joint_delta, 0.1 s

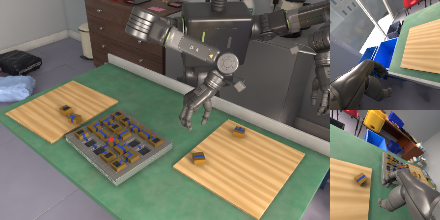R joints 124 21 -116 96 88 -101 139, 529 -160 98, 0 -1 -100, 31 -95 1, 38, tips 15 20 124, 24 73 126, 7 73 125, -10 40 66, -21 39 59. L joints -35 125 49 115 79 -57 61, 524 252 140, 0 0 -100, -100 2 0, 38, tips 15 -20 124, 24 -73 126, 6 -73 126, -10 -40 66, -22 -39 60. Torso joints 182. Base. Camera 1321 -334 704, -82 7 -57, 9 100 0

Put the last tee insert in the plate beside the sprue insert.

R496453534532474524459499t500500500i500500500m500500500r500500499l501500500 L501500501500500500500499t501501500i500500500m500500500r500500500l500500500
